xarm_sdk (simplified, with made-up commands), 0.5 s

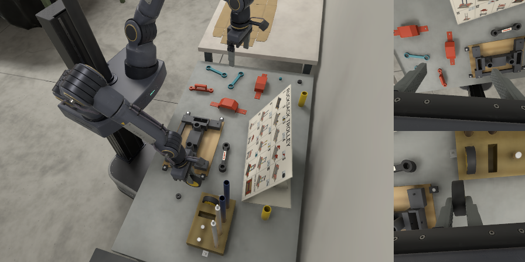R 552 -191 150, 20 6 -98, 26 -96 0, 20. L 516 257 402, 0 0 -100, 0 -100 0, 110. Base. Camera 905 -533 1095, -39 46 -80, 84 54 -10
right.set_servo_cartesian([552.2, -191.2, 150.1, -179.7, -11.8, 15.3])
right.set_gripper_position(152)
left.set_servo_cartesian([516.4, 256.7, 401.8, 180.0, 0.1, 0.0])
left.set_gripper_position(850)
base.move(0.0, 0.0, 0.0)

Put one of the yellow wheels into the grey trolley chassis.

right.set_servo_cartesian([464.4, -105.6, 131.8, -179.8, -9.0, 15.2])
right.set_gripper_position(0)
left.set_servo_cartesian([516.6, 257.1, 401.6, 180.0, 0.1, 0.0])
base.move(0.1, -0.1, 0.0)
